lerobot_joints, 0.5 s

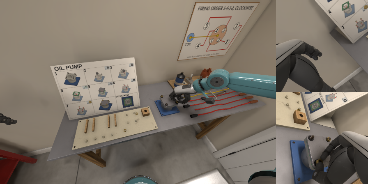R joints 119 83 -123 118 93 -40 -13, 447 -322 64, 0 0 -100, 72 69 0, 2, tips 18 34 106, 19 57 108, 7 45 63. L joints 50 111 -44 134 76 -46 40, 398 410 151, 0 0 -100, -100 0 0, 96, tips 15 12 123, 21 -106 124, 4 -106 125. Torso joints 253. Base. Head -14 44. Camera 169 -20 481, 69 -18 -70, -25 -97 0
{"right_j1.pos": 119.1, "right_j2.pos": 82.9, "right_j3.pos": -123.1, "right_j4.pos": 118.2, "right_j5.pos": 93.1, "right_j6.pos": -40.1, "right_j7.pos": -13.0, "right_grip.pos": 2, "right_thumb_x.pos": 18.2, "right_thumb_y.pos": 33.8, "right_thumb_z.pos": 106.1, "right_index_x.pos": 18.5, "right_index_y.pos": 57.3, "right_index_z.pos": 107.6, "right_middle_x.pos": 6.6, "right_middle_y.pos": 44.8, "right_middle_z.pos": 62.6, "left_j1.pos": 49.7, "left_j2.pos": 111.0, "left_j3.pos": -44.4, "left_j4.pos": 133.6, "left_j5.pos": 76.5, "left_j6.pos": -46.0, "left_j7.pos": 40.1, "left_grip.pos": 100, "left_thumb_x.pos": 15.2, "left_thumb_y.pos": 12.0, "left_thumb_z.pos": 123.1, "left_index_x.pos": 21.2, "left_index_y.pos": -105.7, "left_index_z.pos": 124.2, "left_middle_x.pos": 4.1, "left_middle_y.pos": -106.2, "left_middle_z.pos": 125.3, "t1.pos": 253.0, "forward.pos": 0.0, "left.pos": 0.0, "turn_left.pos": 0.0, "pan.pos": -14.2, "tilt.pos": 44.4}

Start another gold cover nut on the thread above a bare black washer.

{"right_j1.pos": 114.0, "right_j2.pos": 83.1, "right_j3.pos": -119.1, "right_j4.pos": 131.8, "right_j5.pos": 50.2, "right_j6.pos": -53.0, "right_j7.pos": 55.7, "right_grip.pos": 0, "right_thumb_x.pos": 18.2, "right_thumb_y.pos": 39.8, "right_thumb_z.pos": 104.1, "right_index_x.pos": 19.9, "right_index_y.pos": 49.3, "right_index_z.pos": 103.5, "right_middle_x.pos": 6.6, "right_middle_y.pos": 44.8, "right_middle_z.pos": 62.5, "left_j1.pos": 49.7, "left_j2.pos": 111.0, "left_j3.pos": -44.3, "left_j4.pos": 133.7, "left_j5.pos": 76.5, "left_j6.pos": -46.1, "left_j7.pos": 40.1, "left_grip.pos": 100, "left_thumb_x.pos": 15.2, "left_thumb_y.pos": 12.0, "left_thumb_z.pos": 123.1, "left_index_x.pos": 21.2, "left_index_y.pos": -105.7, "left_index_z.pos": 124.2, "left_middle_x.pos": 4.1, "left_middle_y.pos": -106.2, "left_middle_z.pos": 125.3, "t1.pos": 252.8, "forward.pos": 0.1, "left.pos": 0.0, "turn_left.pos": 0.0, "pan.pos": -14.2, "tilt.pos": 44.4}
